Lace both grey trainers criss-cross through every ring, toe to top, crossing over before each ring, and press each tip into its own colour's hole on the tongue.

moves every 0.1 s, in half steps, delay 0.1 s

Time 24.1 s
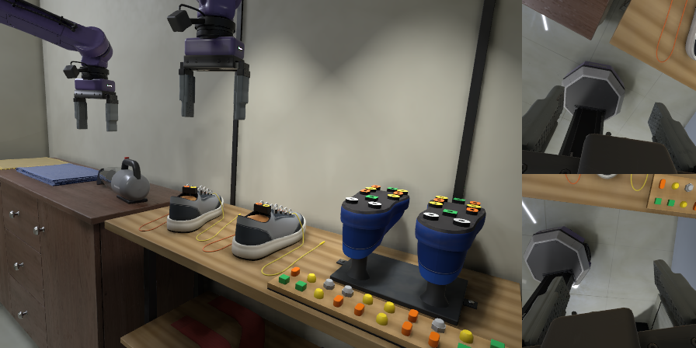C510 R474502397500600500594500467094e395425382 L384515471500600500594500467094e312442431

hold
B500500497
B500500491
B500500481
B500500471
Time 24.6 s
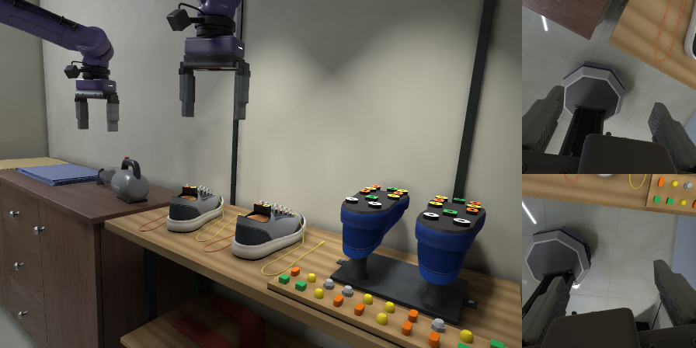C510 R475502393500600500594500465094e395425380 L386515470500600500594500465094e314442432

R501500496 L504500497 B500500461
B500500452
R501500496 B500500444
B500500437
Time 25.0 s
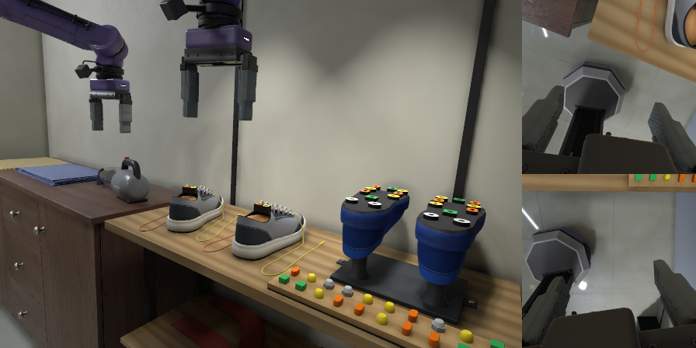C510 R479502374500600500588500453094e398425371 L401515462500600500588500453094e324442433

B500500430
B500500425
R500500498 L502498498 B500500420
B500500417
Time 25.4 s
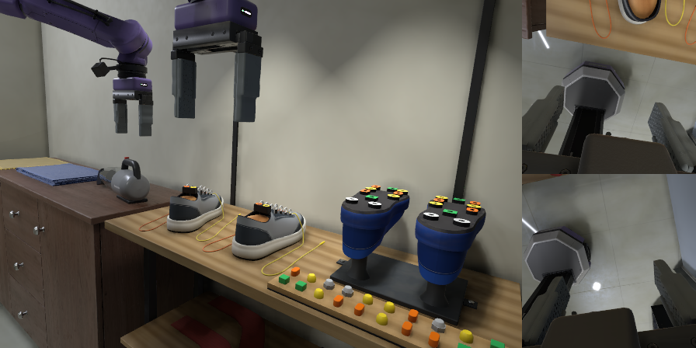C510 R481502342500600500577500436094e401425357 L423515444500600500577500436094e341442432

B500500414
L500500498 B500500414
B500500413
R498498498 B500500414
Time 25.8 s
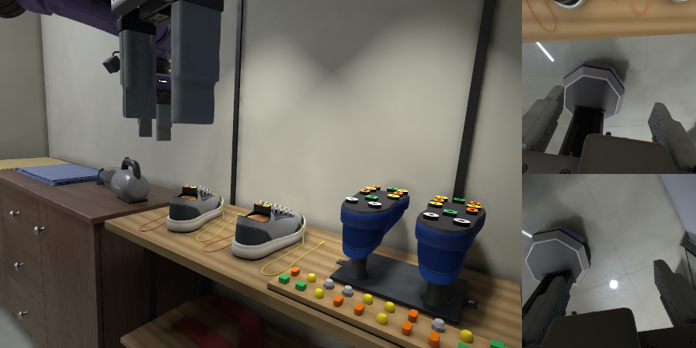C510 R474502306500600500559500419094e400425339 L442515419500600500559500419094e361442427

B500500416
B500500420
B500500425
R500500502 B500500431
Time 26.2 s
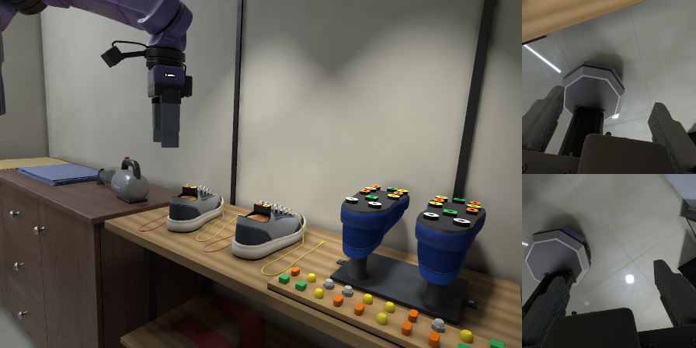C510 R459502274500600500539500408094e395425323 L455515391500600500539500408094e377442418

B500500437
B500500444
L499500504 B500500452
B500500461
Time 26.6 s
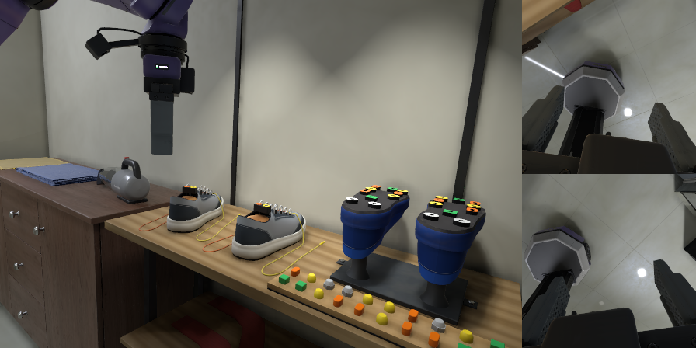C510 R445503254500600500523500403094e390425313 L459515370500600500523500403094e387442409

R501498504 B500500471
B500500480
B500500490
R503500504 L501500504 B504500497
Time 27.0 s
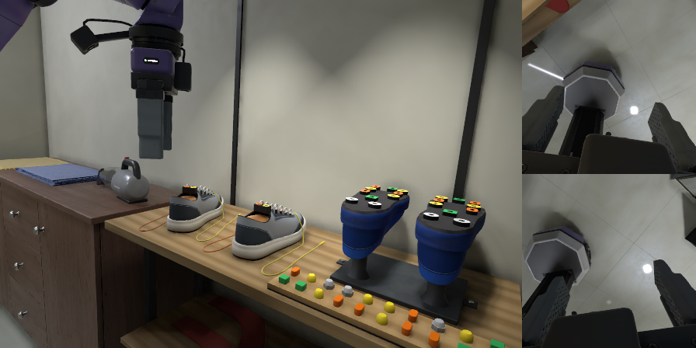C510 R438502247500600500517500401094e387425309 L460515362500600500517500401094e391442406

B513500501
B525500501
B538500501
B549500501
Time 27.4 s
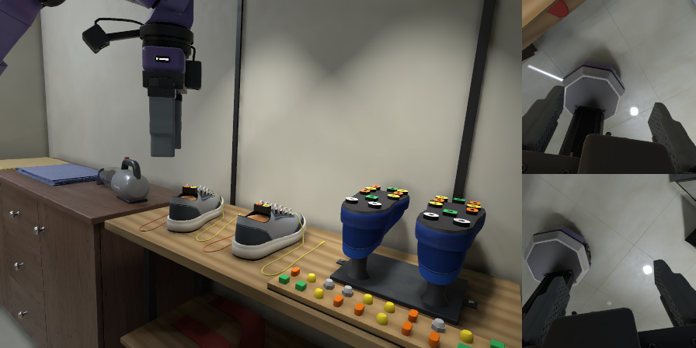C510 R447502249500600500517500401094e396425311 L468515364501600500517500401094e399442408

B557500501
L504502501 B563500501
B568500501
B570500501
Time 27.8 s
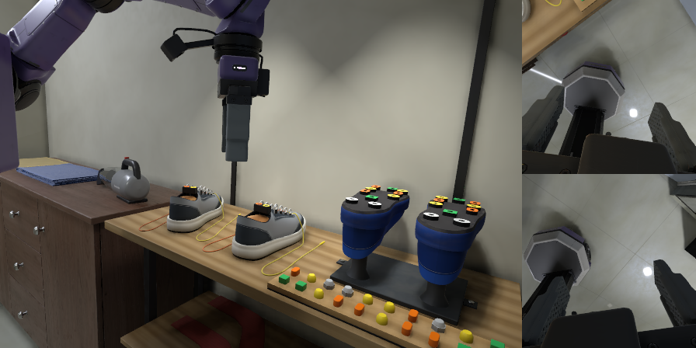C510 R472502253500600500517500401094e421425316 L493515369500600500517500402094e424442412

B569500501
B566500501
B560500501
B553500501
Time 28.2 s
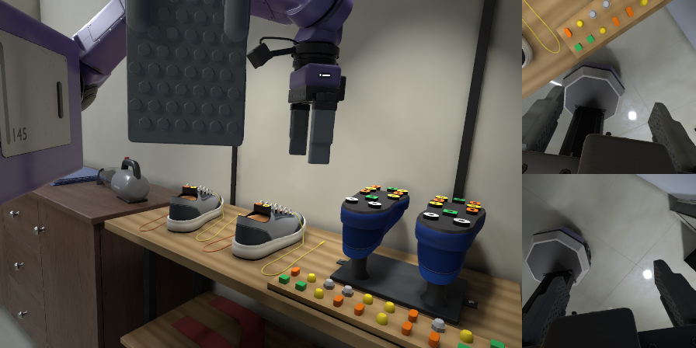C510 R500503259499600500517500402094e448425320 L521516374500600500517500402094e451442417

B543500501
B533500501
B520500501
B509500501
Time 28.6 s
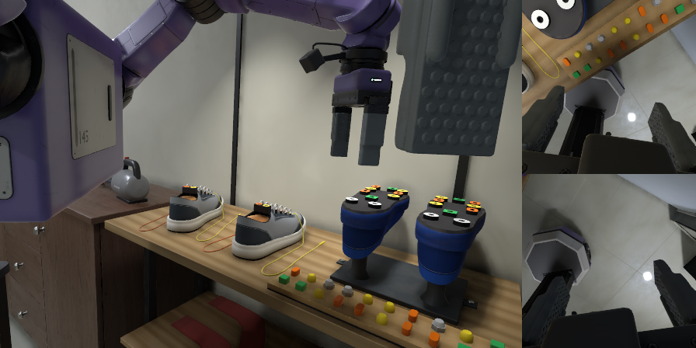C510 R515503261499600500518500402094e462425323 L535516377500600500518500402094e465442420

R492496499 B501500507
B499500518
B499500532
R505500505 B500500544
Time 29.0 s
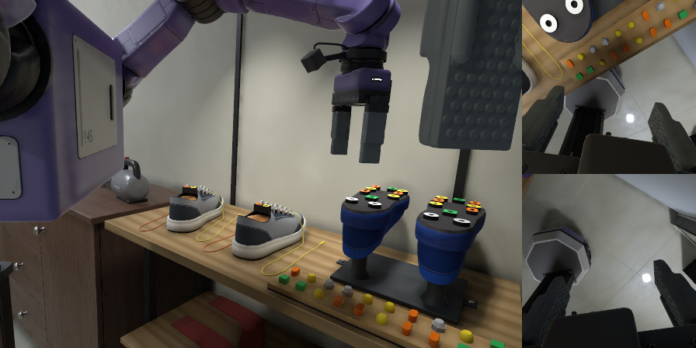C510 R518502266500600500522500402094e464425326 L533515382500600500522500402094e462442422

L503502508 B500500555
B501500565
R498498502 B500500572
L496498503 B500500578
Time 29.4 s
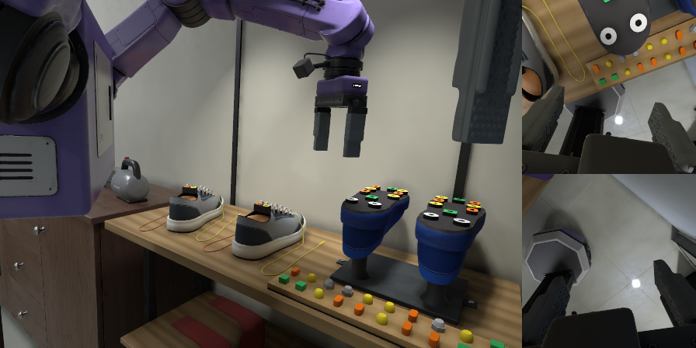C510 R535503288500600500539500408094e470425337 L529515405500600500539500408094e451442432

R498498502 B500500581
B500500582
B500500581
B500500579
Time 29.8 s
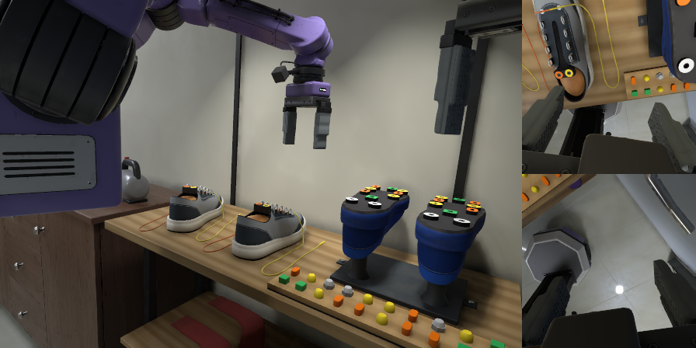C510 R549502320500600500559500419094e475425353 L516515433500600500559500419094e435441441

B500500574
B500500566
B500500557
L502500498 B500500547
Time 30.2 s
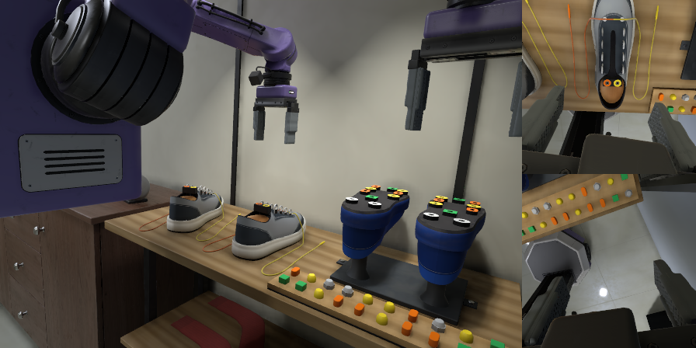C510 R555502349500600500573500432094e476425366 L501515453500600500573500432094e419441445

B500500535
R499500496 B500500522
L501500496
R501500494
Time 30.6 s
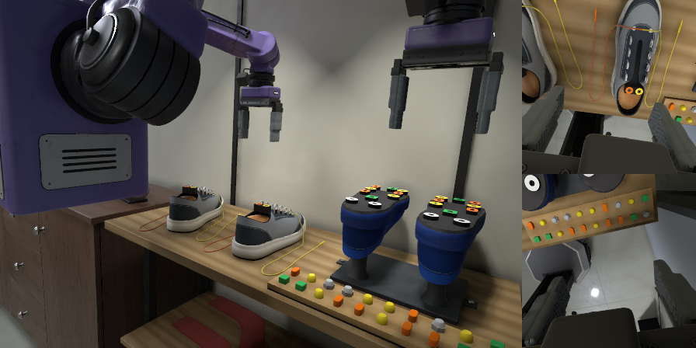C510 R555502360500600500578500438094e475425372 L494515460500600500578500438094e414442446

hold
hold
hold
hold
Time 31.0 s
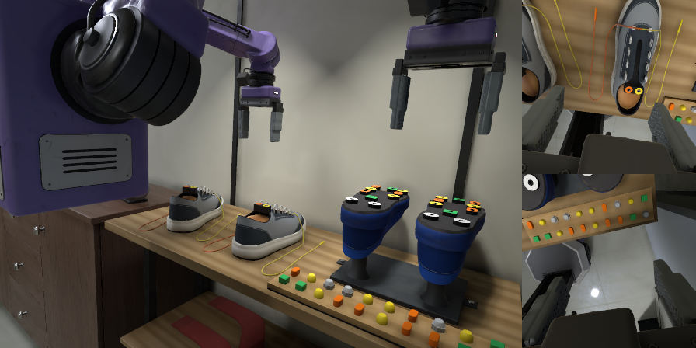C510 R556502359500600500578500437094e476425371 L495515459500600500578500438094e414442446

L475508508500494500500
L446516515500488500500
L407528527500478500500
L376536538500472500500
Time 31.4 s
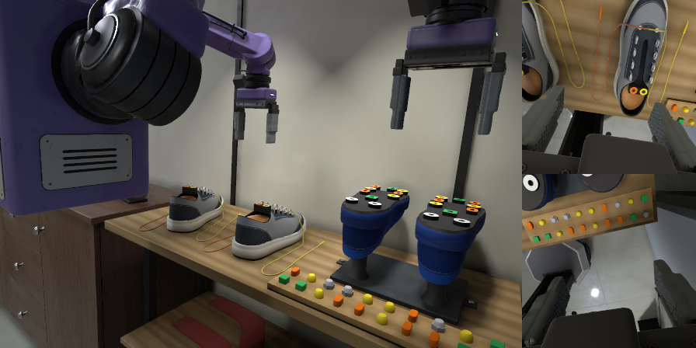C510 R556503359500600500578500437094e476425371 L489518461500600500581500442094e409438447

L355544543500468500500
L347546546500466500500e399452516
L345548545500464500500
L351546542498466500500
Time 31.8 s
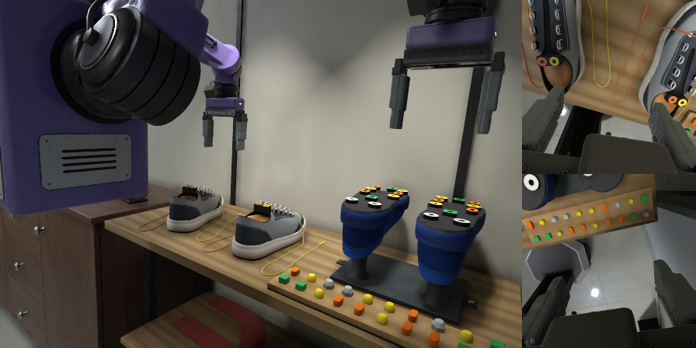C510 R555502359500600500578500437094e476425371 L466525468501600500590499457094e394430449

L368542537498470502500
L393534529498476502500
L432522519500484502500
L465510510
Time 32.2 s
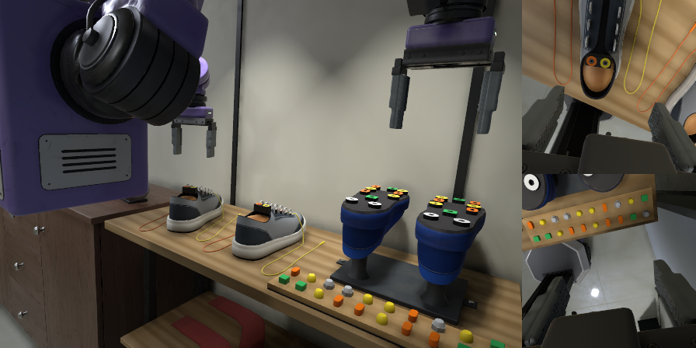C510 R555502359500600500578500437094e476425371 L447531473501600499596499471094e383426449

hold
hold
hold
hold
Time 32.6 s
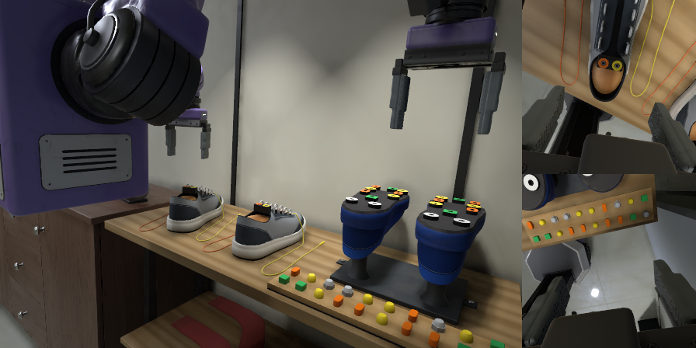C510 R556502359500600500578500437094e476425371 L446531474500600500596500472094e382426449

R498500502
R497508507498500502500
R493520517497502507500e506500499
R485536531492502511500e512500496
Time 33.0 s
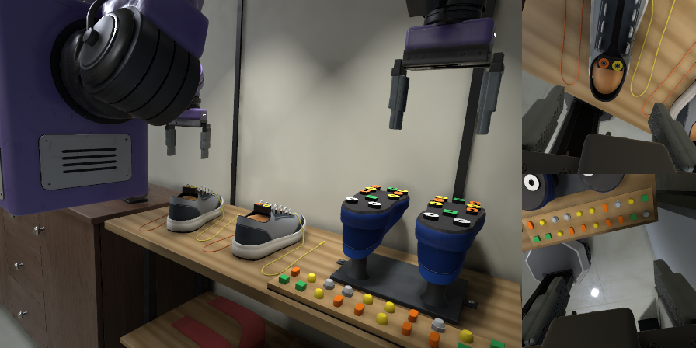C510 R555503360499600499578500437094e476425371 L446531474500600500596500472094e383426449

R477550546488502516500e517500491
R468564564484502517500e521500493
R456574580483502519500e525502492
R446578594480500517500e527502490
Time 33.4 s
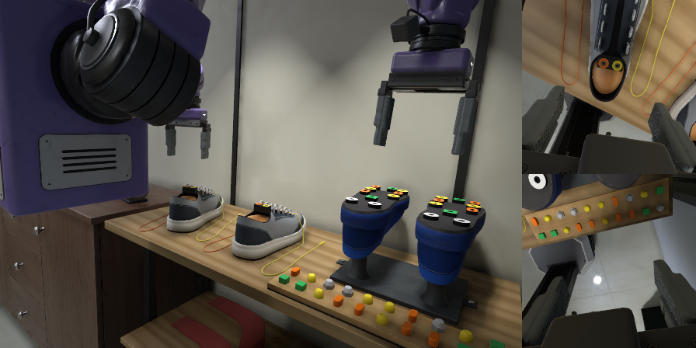C510 R551512368490599492577502436094e479425370 L446531474500600500596500472094e383426449

R434578606480498513500e530502487
R424572619481496509500e530502485
R413564629485494504500e532502485
R404552639489494498500e532504483
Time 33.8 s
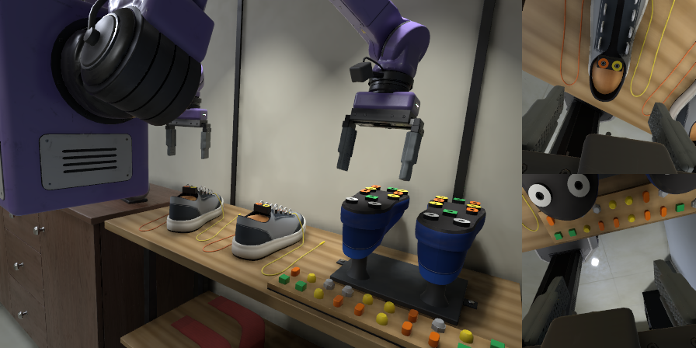C510 R540524386484597480578500437094e484426369 L446531474500600500596500472094e383426449

R397538644497492492500e531502481
R391520645504492489500e529502477
R387504643512492486500e527502478
R386488637518494485500e525502478
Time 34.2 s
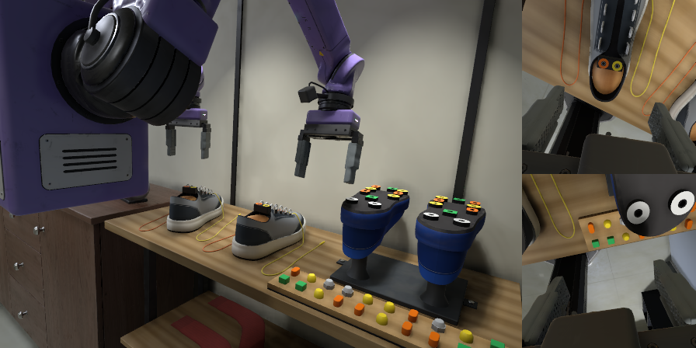C510 R523529408490597478580495441094e488426366 L446531474500600500596500472094e383426449

R391474629522496486500e523500478
R397464616526496488500e521500478
R408460598527498492500e519500481
R421460579525498494500e515500481
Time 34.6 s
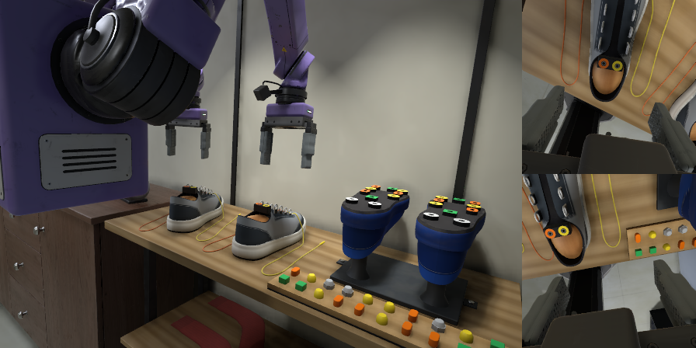C510 R507525428498600490582496442094e491426363 L446531474500600500596500472094e383426449

R438466558520500497500e512502486
R458474539514500498500e509502491
R477486522
L500500500
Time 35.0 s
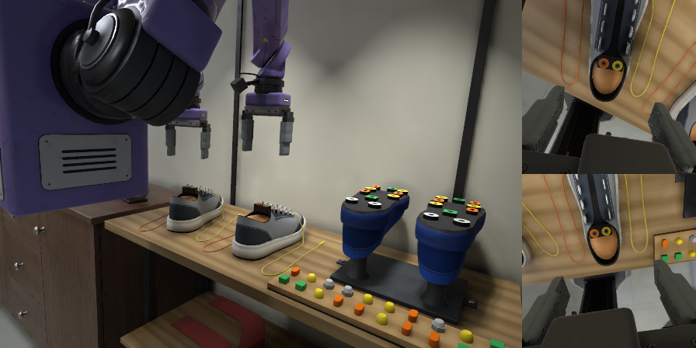C510 R498520435500600499582499442094e492426362 L446531474500600500596500472094e383426449

hold
hold
R522510501502474502460 L520504509500526500460
R545522503502444502460 L543508517500556500460
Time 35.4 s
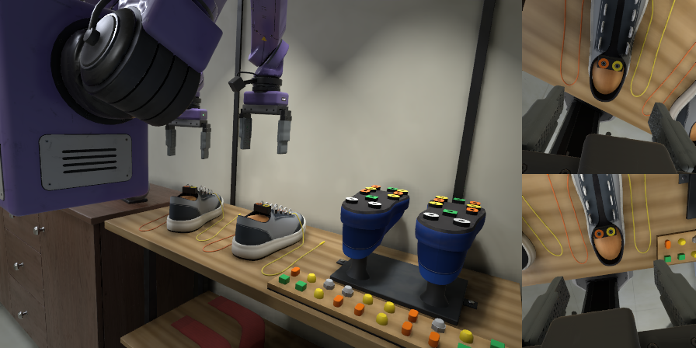C510 R498520436500600500583500444094e493427362 L446531474500600500595500470076e383426449

R574538505500406502460 L571514529500594500460e531552570
R594552507500380500460 L589518539500618500462e537568583
R603560510500366500462 L596522544500634500500e542580587
R601562512502360498500 L592524546500640500500e545588580
